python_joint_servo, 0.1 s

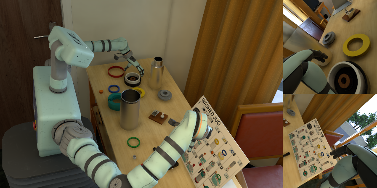R joints 74 94 -31 92 138 -101 27, 489 -385 438, 0 0 -100, 88 48 0, 81, tips 13 -10 103, 18 89 104, 3 90 105. L joints 37 69 -27 61 126 -71 -38, 537 490 73, -1 -2 -100, -77 64 0, 81, tips 13 19 99, 18 -98 99, 3 -98 100. Torso joints 227. Base. Camera 15 -978 1290, 28 69 -67, 95 -31 7
right.servo_j([1.293, 1.641, -0.541, 1.599, 2.408, -1.757, 0.464])
right.gripper.move(0.081)
right.move_thumb(0.013, -0.010, 0.103)
right.move_index(0.018, 0.089, 0.104)
right.move_middle(0.003, 0.090, 0.105)
left.servo_j([0.648, 1.201, -0.480, 1.061, 2.196, -1.239, -0.663])
left.gripper.move(0.081)
left.move_thumb(0.013, 0.019, 0.099)
left.move_index(0.018, -0.098, 0.099)
left.move_middle(0.003, -0.098, 0.100)
torso.move(0.227)
base.move(0.000, 0.000, 0.000)

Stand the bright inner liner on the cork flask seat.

right.servo_j([1.292, 1.642, -0.541, 1.600, 2.408, -1.756, 0.464])
left.servo_j([0.647, 1.204, -0.479, 1.066, 2.198, -1.240, -0.660])
left.move_thumb(0.013, 0.014, 0.101)
left.move_index(0.018, -0.092, 0.103)
left.move_middle(0.003, -0.092, 0.104)
